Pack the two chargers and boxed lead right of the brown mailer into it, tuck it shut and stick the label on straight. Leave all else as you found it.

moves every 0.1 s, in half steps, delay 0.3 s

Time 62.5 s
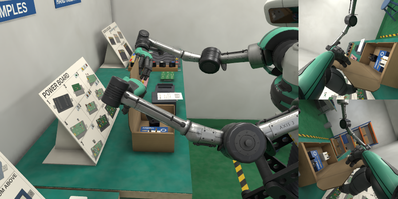C525 R488591506466579450538463415056t515511625i524582625m506583625r490540566l479539559e568584540 L484592446475578557447538424057t515489625i524417625m506417626r490459566l478461559e553589382

R513504492500540500500t502515498i499492499m500491498r500500497l500500497e554544534 L517504506501460498500t502481497i499510499m499511498r500500497
R512506491501542498500t502521497i499489499m500489498l501500497 L516504508499460497500t502485497i500509499m499510498r500500497l500500498
R512504490501542496500t502518497i499491499m499490498r500500497l501501497 L516502510499460497500t502488497i500507499m500509499l500500498
R513504488502540494500t502515497i500492499m499491499r500500497l501501498 L515504512497460497500t502492499r500500497l500499498
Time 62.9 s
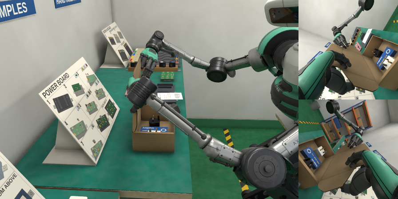C525 R492592506453579461512462408049t514515624i524579625m507580625r490540565l478539559e579598548 L487593446460579547472539412035t515476623i523427625m507425624r490459563l479461556e561600372

R513504488502536494500t502512497i500493499m500492499l501501498 L515504512498464495500t502492499i500503500l500499498
R511504487504530495500t502511497i500494499r500500497l500500498 L513504511498470495500t502494499m500503500r499499497l500499498
R511504487506526494500t502511497i500495499m500493499l500500498 L513506511493474495500t502489498i500504500m500504500l500499498
R509504486509524493500t502511498i500496500m499494499r500501497l500500498 L512506513489476494500t502492498i500502500l500499498
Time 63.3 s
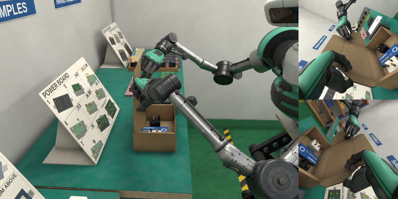C525 R494593504446581477483463409022t514531622i523566624m506569623r490540561l479540555e589605553 L490593447450580533500537407020t514470622i523435624m506434623r491459560l479460554e568605365

R509504488511520493500t502511498i500497500m499494499l500501498 L512506513488480493500t503491497i500503499m500503499r500499498
R509504488513516492500i500497500m500494499 L512504513486484493500
R509504488514510490500t502509497i499496499m500493498r500501499l500501499 L512504513485492495500t503490497i500505499m499506499r500499499
R509504488512502491500t502509497i499496499m500492498l500501499 L511504510485500495500r500499499
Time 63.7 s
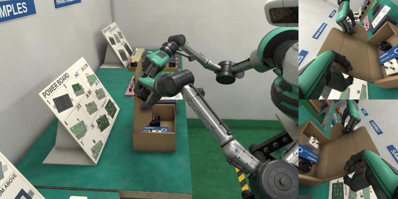C525 R496594502447584492464469412010t514536621i523560623m506564623r490540558l479540553e592605556 L492594448449584519519532407012t514465622i523438624m506437623r490459557l478459552e568605364

R510504491512492491500t502507498i500498500m500494499r499501499 L510504508487508495500t502491498i499504500
R510504491512482491500t502508498i500499500r499501499 L510504508488516493500t502491498i499503500m500505499
R510502491511474493500i500499500r499501499 L511504506487524495500i500503500m500505499
R509502493511468493500t502510497i500497499m499494498 L509502505486532497500t502492498i500503500m500506499
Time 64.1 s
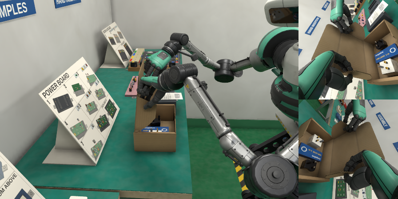C525 R498594500451587502458478412004t514539621i522556623m506561623r490541557l478541551e590603556 L495595450451587508525523406004t515461621i523443623m506441623r490458556l478459551e566602366

R508502495508474495500r500501500 L509502505489528496500t502491497i500504499m500506498
R504500495503486497500i500496499 Lt504490497i499505499m500506498
Rt504510497m500496499 Lt505489496
Lt505488496i499505499
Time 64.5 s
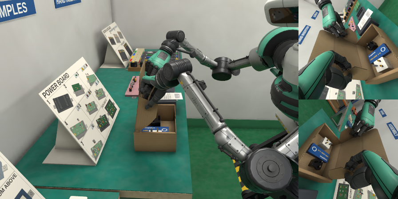C525 R500595499455589501476489404000t513542621i523555623m506557622r490542556l478542550e586600555 L497596451455589508506513401000t513459621i523445623m506444623r490457555l478459550e563599368

Rt505511496i499496499 Lt506487495m500505498
R503502497502500507500t505512496i499495499m500496499 L504504506499500508500i500505498
R508506496504500518500 L508508507499498521500t506486495i500506498
R510508497504500525500i499494498m500495498 L512510507501498528500
R511510498503500527500t504513496 L514512507503498533500
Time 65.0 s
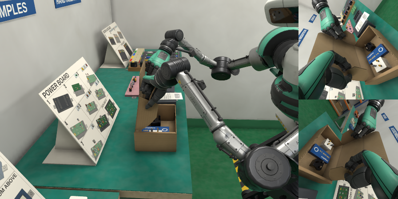C525 R501595499456590500479490403000t513541622i523555623m506556623r490543556l478542550e585599554 L497596451455589509504512401000t512459622i522446624m506445623r490457555l479459550e562599368

R511510498504500525500t504513495i499493498m500495498 L515514505505498534500
R513512498504500523500 L516516504507498532500
R513514498503500520500 L519518500509500533500
R515518499501500522500t503514495 L522520499509502533500
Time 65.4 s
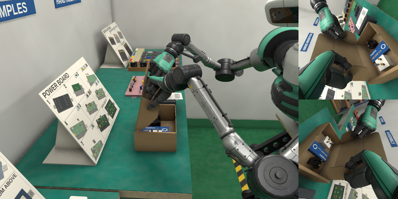C525 R502596498442581502481489403000t514541622i523554624m506555623r490543556l478542551e592603557 L499597452439578509503514401000t514459622i524446624m506446623r490457556l478459551e567603364

R517520500501500522500 L522522499510504531500
R517522500503500522500 L521524501512504532500
R515522501503498522500 L519524500512504532500
R515524501503498522500 L520526499509504533500
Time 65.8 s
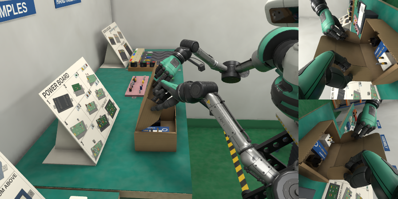C525 R506598498429571504482487402000t515541622i523554624m506554623r490543556l478542551e601607561 L502599452422561513500521402000t514460622i523446624m506446623r490457556l478459551e578609357

R515524501504498525500 L518526498509506533500
R515524501504498525500 L516526497509506533500
R514524503504496523500 L516526497509508533500
R514526503504496523500 L514528497507508534500
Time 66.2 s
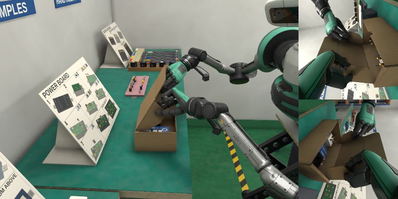C525 R509602498419559504485486402000t514541623i523554624m506554624r490543556l478542551e612610563 L506602452410539519492528404000t514459622i524446624m506446623r490457556l478459551e590615352

R510520502504498518500e537506498 L511522498506506525500
R504510501e517506495
Re503502499 L500502500501500504500t505485494i498507497
hold
